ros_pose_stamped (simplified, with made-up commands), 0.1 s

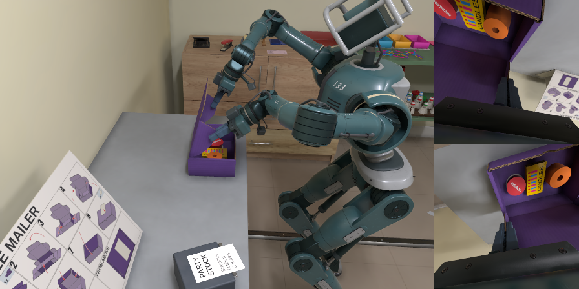R 515 -74 160, 45 0 -89, 2 100 1, 2. L 511 137 150, 82 4 -57, -5 100 -1, 2. Base. Camera 482 1110 739, 1 -84 -54, -100 -2 1
right_pose: {position: {x: 0.5145, y: -0.0740, z: 0.1601}, orientation: {x: 0.010, y: 0.973, z: 0.001, w: 0.231}}
right_gripper: {position: 0.0021}
left_pose: {position: {x: 0.5107, y: 0.1372, z: 0.1505}, orientation: {x: -0.025, y: 0.886, z: 0.007, w: 0.464}}
left_gripper: {position: 0.0021}
base: {forward: 0.0000, left: 0.0000, turn_left: 0.000}

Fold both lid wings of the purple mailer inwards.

right_pose: {position: {x: 0.4999, y: -0.0721, z: 0.1451}, orientation: {x: 0.051, y: 0.949, z: 0.006, w: 0.311}}
right_gripper: {position: 0.0000}
left_pose: {position: {x: 0.4999, y: 0.1334, z: 0.1367}, orientation: {x: -0.065, y: 0.840, z: 0.014, w: 0.538}}
left_gripper: {position: 0.0000}
